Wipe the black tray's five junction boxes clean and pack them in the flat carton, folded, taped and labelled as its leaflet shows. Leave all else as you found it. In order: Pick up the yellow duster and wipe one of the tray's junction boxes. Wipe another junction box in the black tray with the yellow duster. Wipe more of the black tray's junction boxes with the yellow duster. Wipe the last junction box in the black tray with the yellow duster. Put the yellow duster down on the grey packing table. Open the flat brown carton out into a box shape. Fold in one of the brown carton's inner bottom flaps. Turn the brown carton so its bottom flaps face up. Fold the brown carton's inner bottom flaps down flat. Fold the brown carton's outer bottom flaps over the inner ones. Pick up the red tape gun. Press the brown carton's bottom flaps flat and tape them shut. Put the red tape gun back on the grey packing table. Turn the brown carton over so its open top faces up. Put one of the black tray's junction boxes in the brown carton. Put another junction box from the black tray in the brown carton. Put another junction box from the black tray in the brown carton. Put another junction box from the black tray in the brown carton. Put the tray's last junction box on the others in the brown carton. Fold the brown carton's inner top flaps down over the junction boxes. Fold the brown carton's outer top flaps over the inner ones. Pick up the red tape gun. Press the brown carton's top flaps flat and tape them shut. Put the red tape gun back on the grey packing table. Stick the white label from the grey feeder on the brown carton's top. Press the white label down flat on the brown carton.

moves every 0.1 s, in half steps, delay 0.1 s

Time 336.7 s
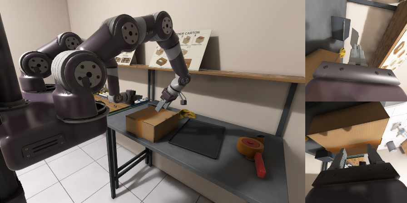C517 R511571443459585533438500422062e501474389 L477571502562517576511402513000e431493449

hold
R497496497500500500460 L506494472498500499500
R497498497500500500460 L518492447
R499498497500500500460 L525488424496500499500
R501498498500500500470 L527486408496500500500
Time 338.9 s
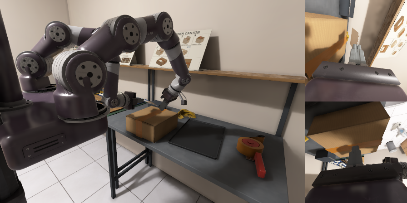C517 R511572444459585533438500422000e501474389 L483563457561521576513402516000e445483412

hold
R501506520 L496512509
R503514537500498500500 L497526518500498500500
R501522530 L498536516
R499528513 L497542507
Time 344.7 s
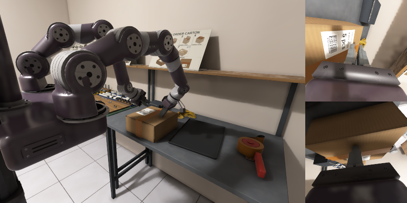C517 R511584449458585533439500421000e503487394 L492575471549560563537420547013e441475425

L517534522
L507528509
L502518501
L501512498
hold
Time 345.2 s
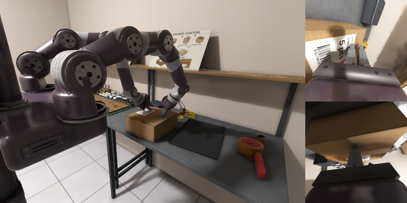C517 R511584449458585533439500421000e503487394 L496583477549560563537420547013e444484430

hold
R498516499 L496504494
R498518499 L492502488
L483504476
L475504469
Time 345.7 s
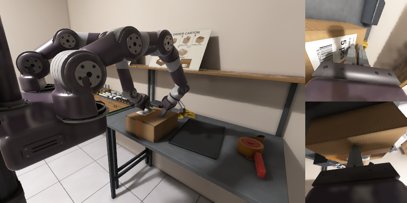C517 R511584449458585533439500421000e503487394 L495583476550559563537420547012e444484429

L469504463
L467504457
L467504457
L466504459
L468504460
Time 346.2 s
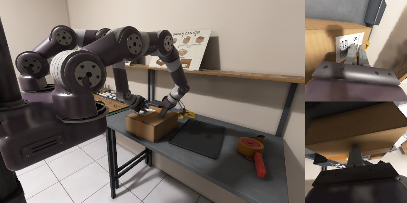C517 R511584449458585533439500421000e503487394 L488583467550559563537420547012e444482424

L469504463
L475504469
L481504478
L488504487
hold
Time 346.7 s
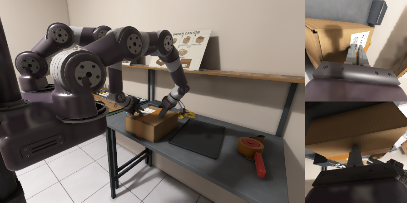C517 R511584449458585533439500421000e503487394 L482583459550559563537420547011e444480419

hold
hold
R499486497498500499540 L494474493497498501540
R501456492498500499540 L482446487497498501540
R500428461501500498540 L455426476500500500540
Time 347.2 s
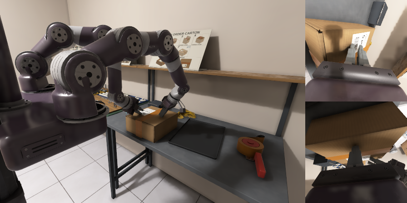C517 R511584449458585532439499421000e503486394 L481582458549560563537420548013e443478418

R494420421501500498540 L426422469500500500540
R486428398500500500540 L408426467500500500540
R480440396500500500525 L406438470500500500540
R477456410 L417454477502500501540
R478468429 L436468484502498501516
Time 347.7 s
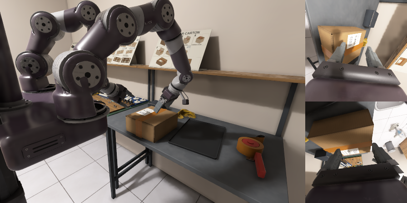C517 R510566430459585534438501422094e500464380 L462563450549561562537421548078e430459413

R485482460 L462484492
L486494497
hold
R498500499499498502500
hold
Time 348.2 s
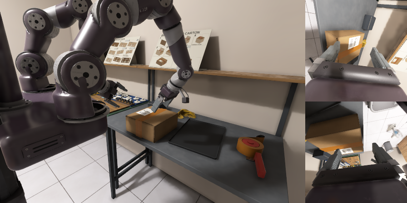C517 R507562420459585533438501421094e498458375 L454559448549560563537420548094e426455411

hold
hold
hold
L496500500
R499500502
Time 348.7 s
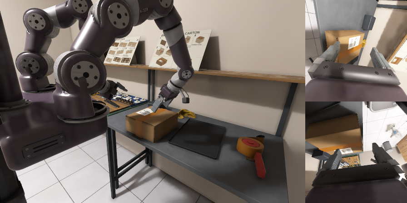C517 R507562420458585533439500421094e498458375 L454559448549560563537420548094e426455411

L496498499
hold
hold
hold
hold
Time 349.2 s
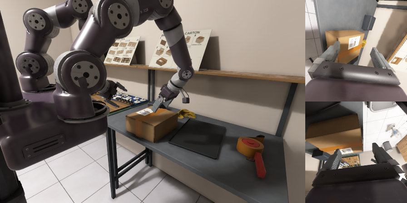C517 R507562420458585533439500421094e498459375 L454559448549560563537420548094e426455411

hold
hold
hold
hold
hold
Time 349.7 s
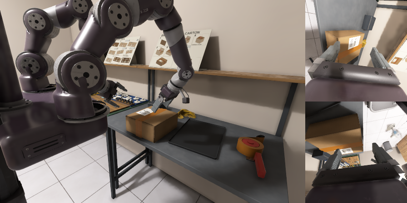C517 R507562420458585533439500421094e498459375 L454559448549560563537420548094e426455411

done
